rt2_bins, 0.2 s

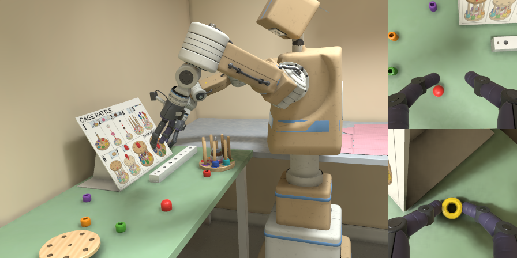R 643 -158 21, 38 37 -85, 71 -71 0, 23, tips 0 -20 146, 0 19 146. L 403 332 200, 50 0 -87, 0 -100 0, 32, tips 0 25 146, 0 -24 147. Base. Camera -118 1246 495, 39 -89 -24, -92 -38 -7

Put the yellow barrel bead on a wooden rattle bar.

0 127 124 152 128 128 128 240 128 129 128 128 128 128 128 128 128 128 128 128 189 128 128 128 128 128 128 128 128 128
